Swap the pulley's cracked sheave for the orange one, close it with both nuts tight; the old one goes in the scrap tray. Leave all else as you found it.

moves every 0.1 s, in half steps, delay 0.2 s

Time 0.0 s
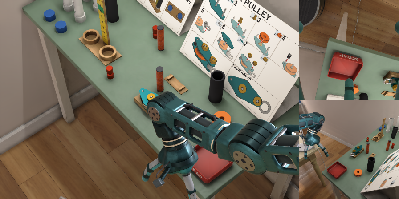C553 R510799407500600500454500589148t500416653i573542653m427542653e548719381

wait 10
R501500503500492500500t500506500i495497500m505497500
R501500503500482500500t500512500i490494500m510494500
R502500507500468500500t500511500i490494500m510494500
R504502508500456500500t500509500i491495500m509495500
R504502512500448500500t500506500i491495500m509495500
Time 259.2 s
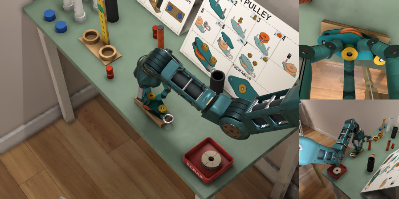C553 R492815489500600500545500411027t500479652i520512652m482511653e552777439

R502500501499494502500t500510496i487492494m514492493
R502500501500522500500t500508497
R500500500500546500500t500503499i492496497m509495496
R500500500498572499500
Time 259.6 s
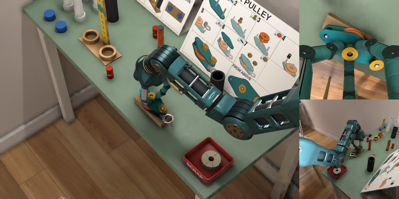C553 R492815489499600500561500421022t500482651i517510651m483510652e555778439

R500500500498592499500t500504498
R500500500501602498500m510494495
R500500500501604498500t500506497i491495495m511494494
R500500500500606500500t500507497i489494495m513493494
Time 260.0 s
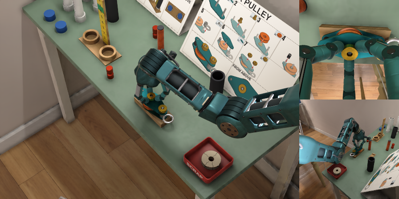C553 R492815489500600499511499401022t500482651i517510651m483510652e550775439

R499500502500606500500
R499500502500604500500i489494495m513493494
R499500502501600498500
R499500502500584500500i488494494
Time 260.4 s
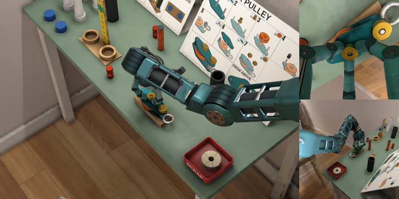C553 R492816489500600500440500420022t500482651i517510651m484509652e540765442

R499500502500562500500t500505498i491495496m509495496
R499500502500532500500t500502499i497498499m503498499
R499500502499506502500t500499500i501500500m499500500
R499500502499478502500m499501500
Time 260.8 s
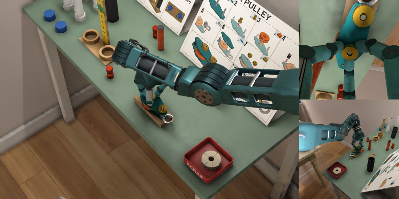C553 R492816489500600501408501461022t500481651i517510651m484509652e533751448

R499500502499456502500t500498500i501501500m498501500
R498500499500428500500t500498500i501501500m498501500
R498500499500408500500
R501500498500398500500
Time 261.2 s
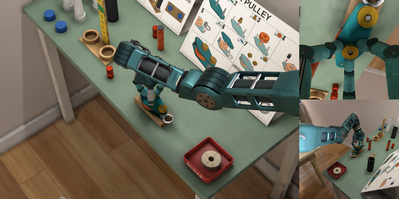C553 R492815490500600500417500444027t500479651i520512652m482510652e534754447

R503500500500396500500t500498500m498501500
R503500500500394500500t500498501i501500500m498501500
R502500501502394501500t500501501i498499500m502499500
R502500501502396501500t500503501i497498500m504498500
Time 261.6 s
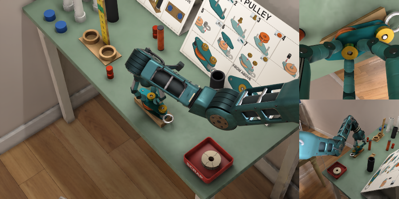C553 R492815489500600499475500403030t500477651i520512652m480511652e543768441

R500500500500400500500t500504500
R500500500500416500500t500501500i499499500m501499500
R502500501500438500500t500503498i495497497m505497497
R502500501500468500500t500507497i490494495m510494495
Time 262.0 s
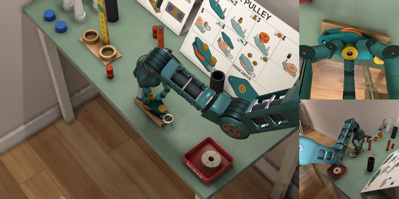C553 R492815489500600500546500411025t500480652i519511652m482510653e552776439

R502500501499494502500t500510496i487493494m513492493
R502500501499522502500t500508496
R502500501500546500500
R500500500500572500500i490494495
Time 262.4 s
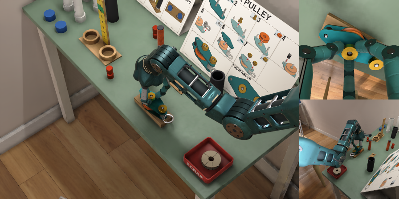C553 R492815489500600500561500421022t500482651i517510651m483510652e554778439

R500500500500592500500t500507497
R500500500500604500500
R500500500501606498500
R499500502501604498500
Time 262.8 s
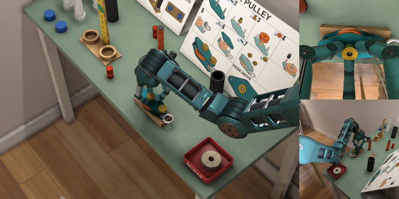C553 R492815489499600500511500401022t500482651i517510651m483510652e550775439

R499500502500604500500
R499500502500604500500
R499500502500602500500
R499498502498584499500
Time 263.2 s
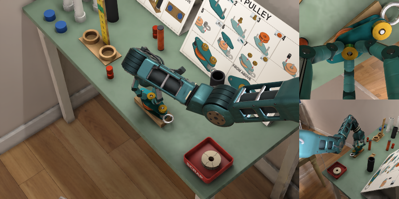C553 R492815489499600500441500420022t500482651i517510651m483510652e540766442

R499500502498562499500
R499500502500534500500
hold
hold
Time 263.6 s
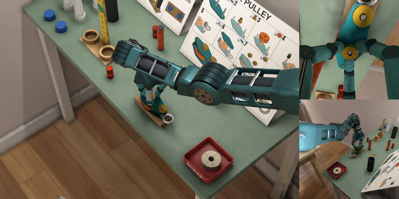C553 R492815489501600500408501462022t500482651i517510651m483510651e532751448

hold
R499500502499498502500t500504498i494497497m506497497
R499500502499494502500t500501500i499500500m500500501
R499500502499476502500t500499500i501500500m499500500
R499500502500454500500t500498500i501501500m499501500
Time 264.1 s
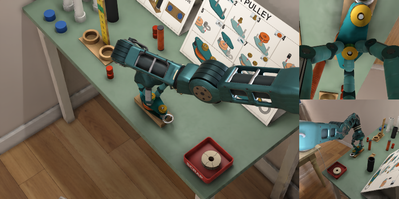C553 R492815489500600501407501463022t500482651i517510651m483510651e532749449

R498502499500428500500t500498499i501501499m498501499
R498500499500408500500t500498500
R501500498500398500500m498501500
R503500500500396500500
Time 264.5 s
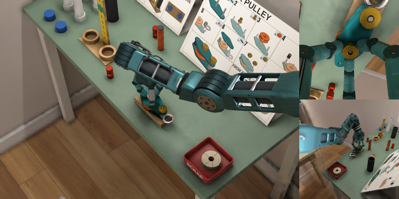C553 R492815490500600500422500437026t500479651i520511652m482510652e535757445

R503502500500396500500
R502500501502396501500t500500501i500500501m500500501
R502500501502396501500t500502501i499499501m502499501
R502500501500398500500t500503501i498499501m503498501
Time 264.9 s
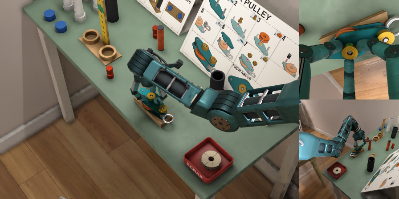C553 R492815489500600499484499401028t500478651i520511651m480511651e545771440

R500500500500416500500i497498500
R500500500500438500500t500501500i499500500m502499499
R502500501499468502500t500503498i495497498m506496497
R502500501499494502500t500507497i492495496m510494495
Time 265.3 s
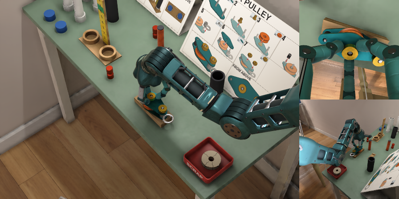C553 R492815489500600500551500414025t500481653i519511652m482511653e553777439

R502500501500522500500t500504498i494496497m507496496
R500500500500546500500t500504498i493496497m509495496
R500500500500572500500t500505498i493496497
R500500500500592500500m509495495
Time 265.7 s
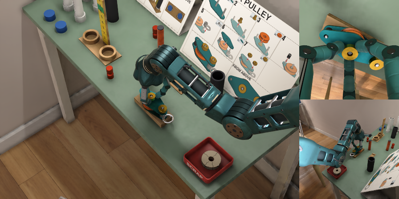C553 R492815489500600500558500418023t500482652i518510652m482510652e554778439

R500500500500602500500t500506497i492495496m510494495
R500500500500606500500t500507497i490495495m511494494
R500500500501606498500t500508496i489494494m512493494
R498500499501604498500
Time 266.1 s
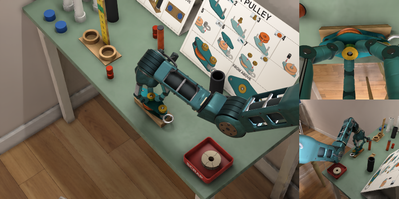C553 R492815489499600500502500400022t500482652i517510652m483510652e548773439

R497498500500604500500
R497498500500602500500
R499498502500584500500
R499498502500562500500t500506497i492495496m509495496
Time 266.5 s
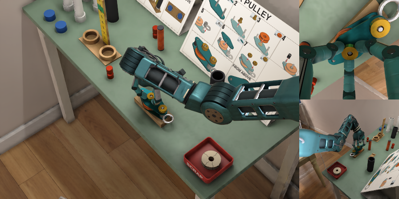C553 R492815489500600501434500425021t500482651i517510651m483510652e538762443

R499498502499532502500t500502499i497498499m503498499
R499498502499506502500t500499500i501500500m499500500
R499500502499478502500t500499500m499501500
R497500500499454502500t500498500i501501500m498501500
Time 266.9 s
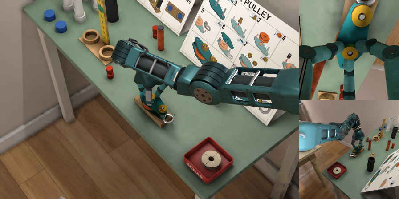C553 R492815489501600501407501463022t500482651i518510651m483510652e532750448

R498500499499428502500t500498500i501501500m498501500
R498502499500408500500t500498500m498501500
R500502500500398500500
R502500501500396500500t500498500m498501500
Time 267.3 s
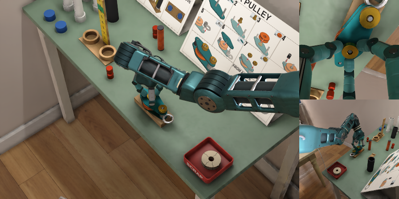C553 R492815489499600500422499437027t500479652i520512652m481511652e536758445

R503500500500396500500t500497500
R503500500502396501500t500501501i499499501m502499501
R503500500502396501500t500503501i497498501m503498501
R502500501500398500500m504498500
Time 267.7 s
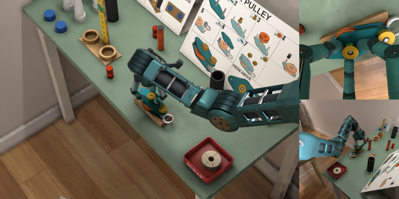C553 R492815489500600499484499401031t500477652i521512652m479512652e545771440

R500500500500416500500t500502500i497498499m503498499
R499500502502438501500t500505498i493496497m508496497
R502502501500468500500t500509496i488493494m513493494
R502500501500494500500i488493494m513493494
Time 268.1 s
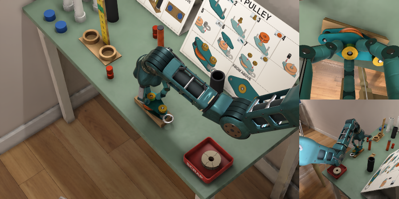C553 R492815489500600500550500414026t500480653i519511653m482511653e553777439

R502500501500522500500t500508496i487492493m514492492
R502500501500544500500
R502500501500572500500
R502500501500592500500m514492493
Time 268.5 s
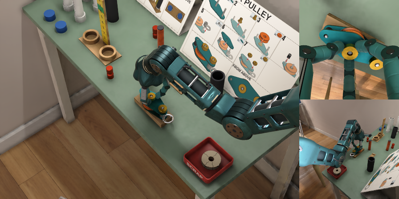C553 R492815489500600500558500418022t500482651i517510652m483510652e554778439

R500500500500604500500
R500500500500604500500
R500500500500604500500
R500500500500604500500
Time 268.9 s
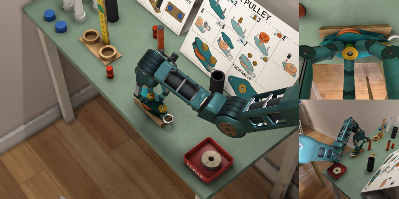C553 R492815489499600500502500400022t500482651i517510652m483510652e548773439

R497500500500604497500
R497500500500602497500
R499498502500584500500
R499498502500560500500
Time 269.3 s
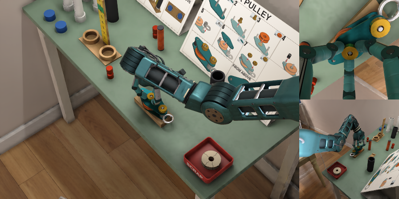C553 R492816489500600500433500425022t500482651i517510652m483510652e538762443

R499500502500534500500
hold
hold
hold
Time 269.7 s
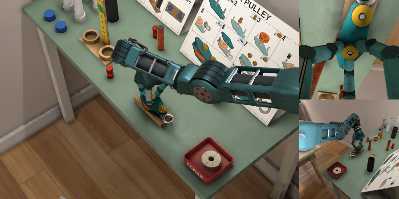C553 R492815489501600500407501463022t500482651i517510652m483510652e532749449

R499500502499498502500t500504499i493496497m507496497
R499500502499492502500t500501500i499500500m500500501
R499500502500476500500t500499500i501500500m499500500
R497500500500456500500t500498500i501501500m499501500
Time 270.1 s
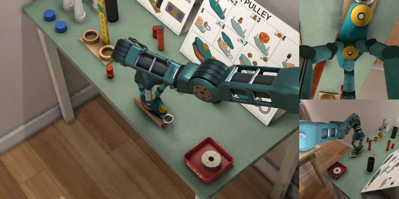C553 R492815489500600500407500463022t500482652i518510652m483510652e532749449

R498502499500428500500t500498499i501501499m498501499
R500502500502408501500t500497500i502501500m497502500
R503500500502398501500i502501500
R503498500500396500500t500499500
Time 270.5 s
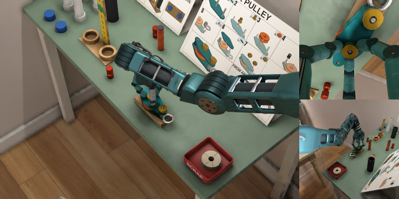C553 R492815490500600500428500431027t500479651i520512652m482511652e535757445

R501500498500394500500t500499500m498501500
R500502500500396500500t500501501i497499500m502499500
R502502501500396500500t500503501i496497500m504498500
R502500501500398500500
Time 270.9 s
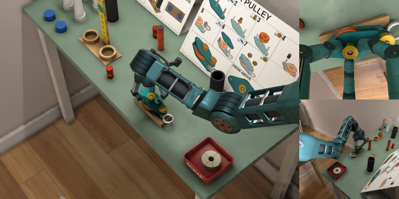C553 R492815489500600500494500400031t500477651i522512653m479512652e545771440

R502500501502416501500t500502499i497498499m502499499
R502500501502440501500t500504498i493496497m506496497
R502500501499468502500t500507496i489494494m511494494
R502500501499494502500t500508496i487493493m513492493
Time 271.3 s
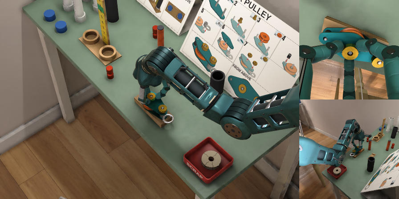C553 R492815489500600500555500417025t500481652i518511653m482511652e553777439

R500500500500522500500t500506498i490494495m511494495
R500498500500544500500t500503499i493496497m509495496
R500498500500572500500
R500500500500592500500t500504498m508495496
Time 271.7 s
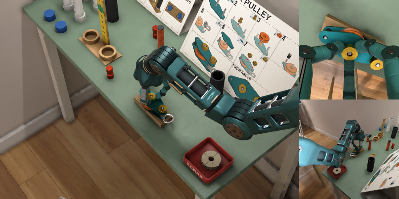C553 R492816489500600500554500416022t500482651i517510651m483510652e554778439

R500500500500604500500t500505498i492495496m509495496
R500500500500604500500t500506497i490495495m510494495
R500500500500604497500t500507497i489494494m512493494
R497500500498604499500i488493494
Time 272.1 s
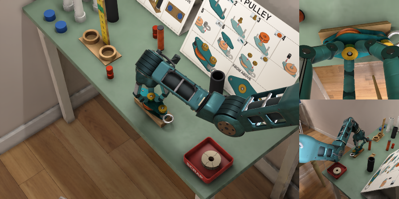C553 R492816489499600500492500400022t500482651i517510652m483510652e548774439

R497498500500606500500
R499498502500602500500
R499498502500584500500
R499498502498560499500t500505498i491495496m509495496
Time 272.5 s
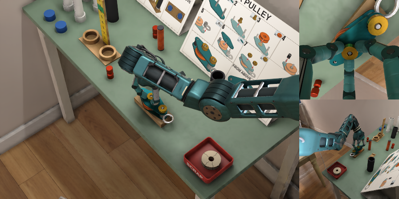C553 R492816489499600500427500432021t500482651i517510652m483510651e538762443

R499500502500532500500t500502499i497498499m503498499
R499500502500506500500t500499500i501500500m499500500
R499500502499478502500m499501500
R497500500497454500500t500498500i501501500m498501500
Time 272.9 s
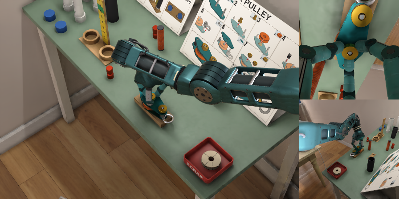C553 R492816489500600501407501462023t500482651i518510652m483510652e532750448

R498502499499428502500t500498500i501501499m498501500
R498500499500408500500t500498500m498501500
R503500500500398500500
R502500501500396500500t500498500m499501500
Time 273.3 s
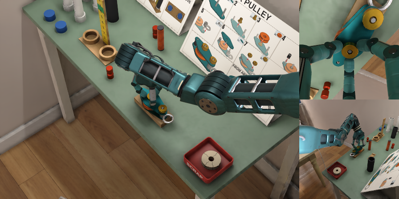C553 R492816489500600500428500431028t500479651i520512652m481511652e535757445

R503502500500396500500
R501502498502394501500t500501501i500500501m501499501
R500500500502396501500t500503501i498499501m503498501
R502500501500398500500i497498501
